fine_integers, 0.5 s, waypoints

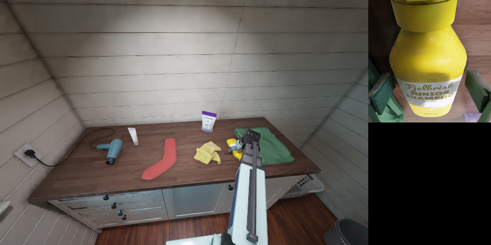R 605 -285 19, 34 1 -94, -3 100 0, 96. Base. Head -6 37. Camera 41 161 734, 79 -8 -60, -10 -99 0
60500,-28468,1868,-392,27945,21,9600,0,0,0,-1019,6475

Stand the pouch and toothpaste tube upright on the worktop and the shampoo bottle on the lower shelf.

60329,-28453,2541,-393,27945,21,6447,-3,3,0,-1042,6475
